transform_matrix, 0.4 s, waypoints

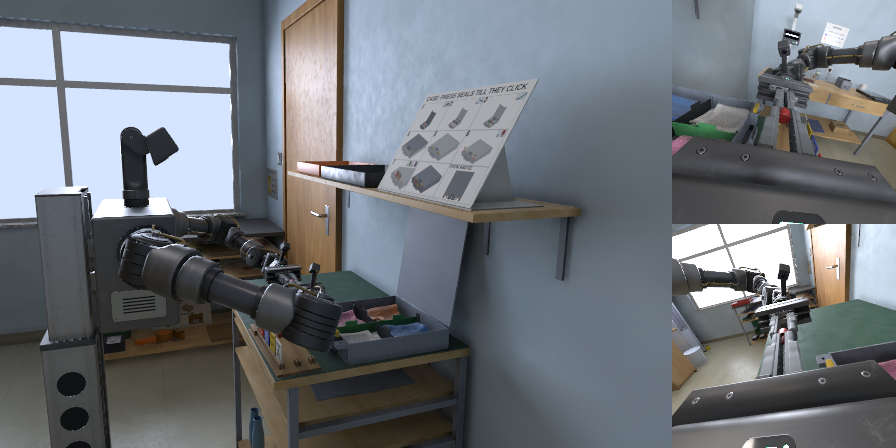R 473 8 950, 0 100 0, 100 0 0, 5. L 473 35 950, 1 -100 0, -100 -1 0, 15. Base. Camera 70 -1346 1381, 36 92 -17, 93 -37 1
right matrix: 0.001 1.000 -0.001 0.473 0.002 0.001 1.000 0.008 1.000 -0.001 -0.002 0.950; gripper: 0.005
left matrix: -0.001 -1.000 0.006 0.473 0.001 -0.006 -1.000 0.035 1.000 -0.001 0.001 0.950; gripper: 0.015
base: 0.000 0.000 0.000

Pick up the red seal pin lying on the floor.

right matrix: 0.002 1.000 -0.001 0.473 0.002 0.001 1.000 0.008 1.000 -0.002 -0.002 0.950; gripper: 0.020
left matrix: -0.001 -1.000 0.006 0.473 0.000 -0.006 -1.000 0.035 1.000 -0.001 0.000 0.950; gripper: 0.009
